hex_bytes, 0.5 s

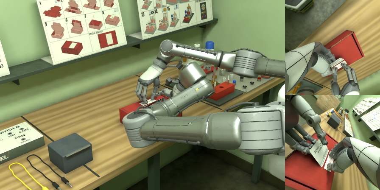R 14 687 1403, -6 100 5, -80 -2 -60, 25, tips 15 30 134, 25 71 136, 6 71 136, -11 71 131. L 57 657 1343, -63 26 74, -17 -97 20, 17, tips 16 -35 134, 25 -68 136, 7 -68 136, -12 -68 131. Base. Camera 1573, -1 43 90, 100 2 0

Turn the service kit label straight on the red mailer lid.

800800800800800800C1E8008008007FF7F97FF8008008008008008008087F57C6800800800DA68008008008008008007F18157FE800800800800800800
